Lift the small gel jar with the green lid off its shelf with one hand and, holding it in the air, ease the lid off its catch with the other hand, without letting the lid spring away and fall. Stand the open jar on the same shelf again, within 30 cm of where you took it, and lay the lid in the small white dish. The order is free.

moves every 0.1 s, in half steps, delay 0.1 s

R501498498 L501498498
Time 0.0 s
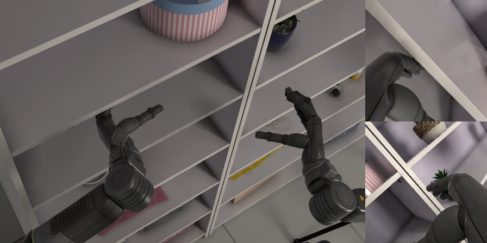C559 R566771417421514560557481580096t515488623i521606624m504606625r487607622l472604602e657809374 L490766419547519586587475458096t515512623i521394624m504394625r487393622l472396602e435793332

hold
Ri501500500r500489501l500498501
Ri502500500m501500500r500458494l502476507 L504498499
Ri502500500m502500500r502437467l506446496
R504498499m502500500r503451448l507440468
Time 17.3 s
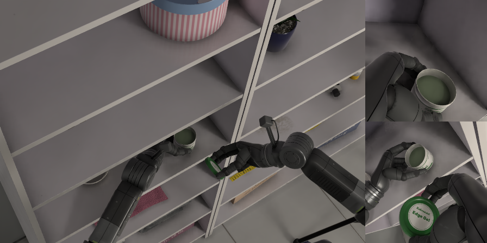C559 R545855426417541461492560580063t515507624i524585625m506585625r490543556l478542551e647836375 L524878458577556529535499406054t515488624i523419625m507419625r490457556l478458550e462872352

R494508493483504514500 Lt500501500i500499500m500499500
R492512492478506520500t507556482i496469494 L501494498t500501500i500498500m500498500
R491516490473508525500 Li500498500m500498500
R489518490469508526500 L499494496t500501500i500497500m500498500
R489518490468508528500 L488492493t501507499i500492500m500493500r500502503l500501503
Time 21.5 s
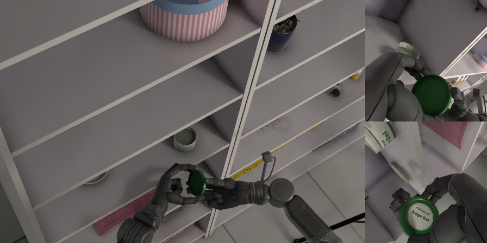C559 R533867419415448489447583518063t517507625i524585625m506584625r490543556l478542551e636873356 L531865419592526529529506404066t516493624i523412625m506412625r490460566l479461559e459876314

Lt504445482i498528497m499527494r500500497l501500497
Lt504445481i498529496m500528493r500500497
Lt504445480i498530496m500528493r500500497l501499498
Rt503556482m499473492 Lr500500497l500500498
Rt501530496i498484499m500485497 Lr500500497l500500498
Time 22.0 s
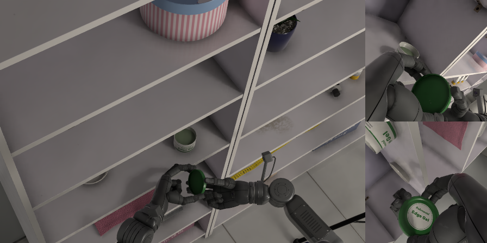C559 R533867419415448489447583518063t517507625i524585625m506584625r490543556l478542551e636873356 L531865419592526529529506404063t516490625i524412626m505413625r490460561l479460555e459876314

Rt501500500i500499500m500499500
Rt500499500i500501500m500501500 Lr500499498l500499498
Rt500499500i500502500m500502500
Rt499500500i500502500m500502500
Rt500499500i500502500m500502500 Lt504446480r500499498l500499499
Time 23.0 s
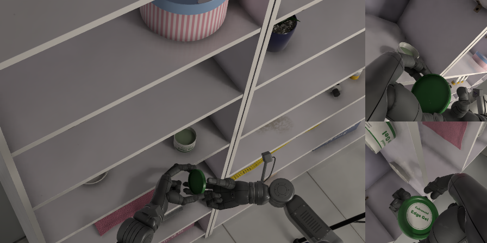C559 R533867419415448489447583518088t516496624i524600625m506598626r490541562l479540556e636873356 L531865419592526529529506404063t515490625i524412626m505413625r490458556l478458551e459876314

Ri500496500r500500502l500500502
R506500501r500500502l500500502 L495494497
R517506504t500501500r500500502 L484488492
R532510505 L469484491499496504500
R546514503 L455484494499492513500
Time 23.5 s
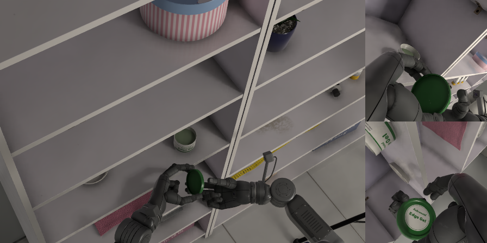C559 R535868420415448489447583518082t515498625i524595625m506595626r490540566l478539559e636873356 L529864418592526529529506404063t515490625i524412626m505413625r490457556l478459551e458875314

R556514503 L438484501499486523500
R562512501 L425486506499482531500
R562512501 L417488512500480533500
R560512500 L412492520498478535500
R554512501 L413496521498478535500
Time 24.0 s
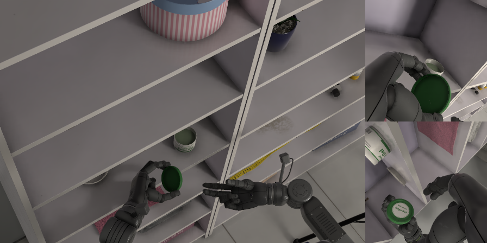C559 R548871420415448489447583518082t515498625i524595625m506595626r490540566l478539559e642874353 L512862420580544540539512409063t515490625i524412626m505413625r490457556l478459551e453870310

R544510502 L414500525498476535500
R529506501 L414502525498476535500
L416504527498476535500
L416506527498476533500
L414508527498474533500
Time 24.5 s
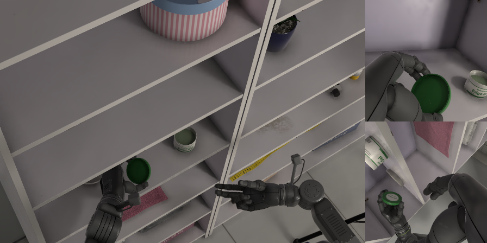C559 R555873421415448489447583518082t515498625i524595625m506595626r490540566l478539559e646875351 L490864426556565552550523417063t515490625i524412626m505413625r490457556l478459551e450866311

L413510530495474530500t506446480i497530495m501529493
L407512533491472529500
L410516535485474524500
L414516536480476519500
L431514531481480513500
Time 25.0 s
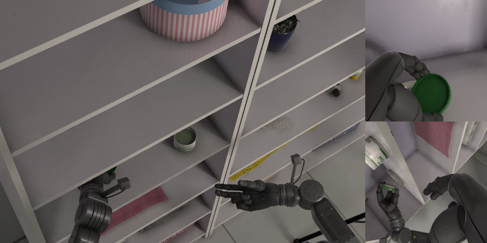C559 R555873421415448489447583518082t515498625i524595625m506595626r490540566l478539559e646875351 L468868434528579555560530426063t515490625i524412625m507413625r490457556l478459551e448864316

L454510522485486506500
L474506513490492502500
hold
hold
L501498498
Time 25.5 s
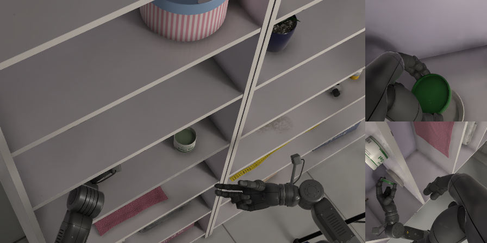C559 R555873421415448489447583518082t515498625i524595625m506595626r490540566l478539559e646875351 L459870438521585549565525429063t515490625i524412625m507413625r490457556l478459551e444859323

hold
L501500498
L501508498498498500500
L501516498494498501500
L500522498494498499500e505506503
L500520498494498499500
L500514498
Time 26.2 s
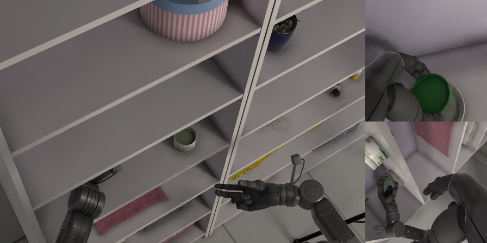C559 R555873421415448489447583518082t515498625i524595625m506595626r490540566l478539559e646875351 L458873438520586547566524429063t515490625i524412625m507413625r490457556l478459551e444859323

hold
Lt507446480
hold
hold
hold
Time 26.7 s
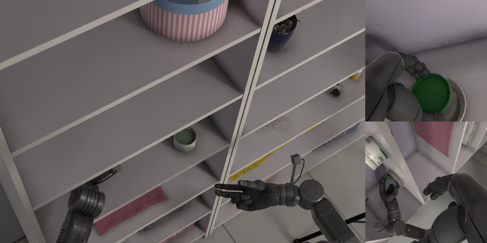C559 R555873421415448489447583518082t515498625i524595625m506595626r490540566l478539559e646875351 L458875437520587546567522429063t517490625i524412625m507413625r490457556l478459551e445860324

hold
L501496498
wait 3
Lt501470495i498516499m500514498
L502500500t499500500i500501500m500501500
Lt500501500i500499500m500499500
Lt500501500i500498500m500499500
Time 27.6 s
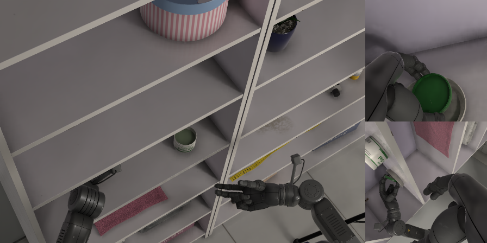C559 R555873421415448489447583518082t515498625i524595625m506595626r490540566l478539559e646875351 L458875437520587546567522429065t518492625i523412625m506413625r490457556l478459551e444860323

L501492498t501500500i500498500m500498500
L501484498t501501500i500497500m500497500
L501474498502500501500t499507499i500492500m500492500r500502504l500501503
L501468498505500505500t498507499i500493500r500501504
L502464491511502510500t497503500i500498500m500497500r500502507l501502506
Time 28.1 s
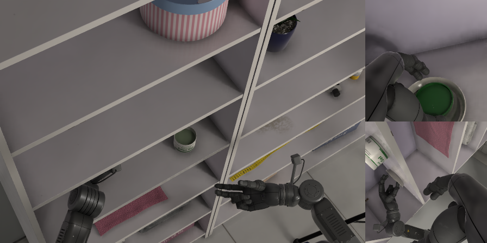C559 R555873421415448489447583518082t515498625i524595625m506595626r490540566l478539559e646875351 L458874437520586546567522429074t518496624i524406625m506407625r490458557l478459551e444859324

L503462481513504511500t498499500i500502500m500502500l501501503
L500460451513504511500i500504500m500504500r500500503l500500503
L497458422510504506500t499498500i500504500m500504500r500500502l500500502
L496456408500500500500i500504500m500503500r500500502
L495458411492498492500l501500502
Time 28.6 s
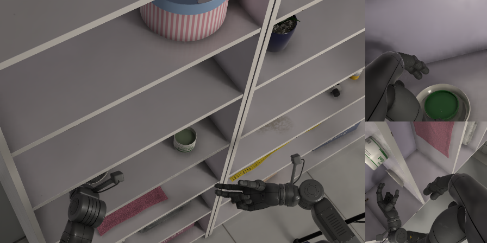C559 R555873421415448489447583518082t515498625i524595625m506595626r490540566l478539559e646875351 L458865430515583553563533430076t515498624i524407625m506407625r490459564l478460557e445861315

L496464435489496490500r500500502
L496472460492498492500l501500501
L500482482
hold
R502498500 L503496497498500500500
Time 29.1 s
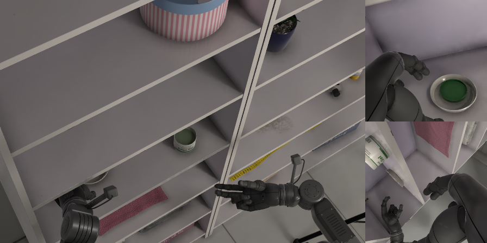C559 R555873421415448489447583518082t515498625i524595625m506595626r490540566l478539559e646875351 L457858416519585549566526429074t515498624i524409625m506409625r490459566l479461559e446859306

L502498500
hold
hold
hold
hold
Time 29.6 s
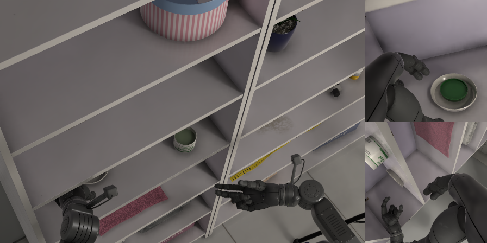C559 R555873421415448489447583518082t515498625i524595625m506595626r490540566l478539559e646875351 L457858416519585548566526429074t515498624i524409625m506409625r490459566l479461560e446859306

hold
hold
hold
hold
hold
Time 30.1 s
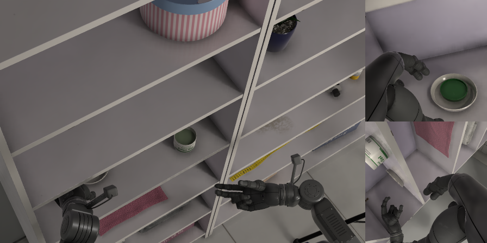C559 R555873421415448489447583518082t515498625i524595625m506595626r490540566l478539559e646875351 L457858416519585548566526429074t515498624i524409625m506409625r490459566l479461560e446859306

done
